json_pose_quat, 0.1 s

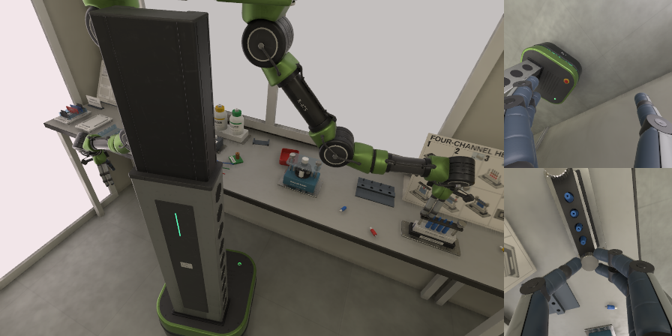R 69 -836 973, -1 1 -100, -90 44 1, 15, tips 0 -17 145, 12 16 146, -12 16 146. L 195 548 765, -4 -24 -97, 87 47 -15, 126, tips 0 75 145, 12 -74 147, -12 -74 147. Base. Camera -686 -319 1663, 77 13 -63, 19 -98 4
{"right": {"position": [0.069, -0.836, 0.973], "rotation": [0.002, 0.530, -0.848, -0.006], "gripper": 0.015, "thumb": [0.000, -0.017, 0.145], "index": [0.012, 0.016, 0.146], "middle": [-0.012, 0.016, 0.146]}, "left": {"position": [0.195, 0.548, 0.765], "rotation": [0.044, 0.500, 0.857, -0.114], "gripper": 0.126, "thumb": [0.000, 0.075, 0.145], "index": [0.012, -0.074, 0.147], "middle": [-0.012, -0.074, 0.147]}, "base": [0.000, 0.000, 0.000]}

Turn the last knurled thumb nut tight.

{"right": {"position": [0.070, -0.837, 0.973], "rotation": [0.001, 0.260, -0.965, -0.003], "gripper": 0.000, "thumb": [0.000, -0.002, 0.139], "index": [0.012, 0.004, 0.141], "middle": [-0.012, 0.005, 0.142]}, "left": {"rotation": [0.045, 0.500, 0.857, -0.114]}}
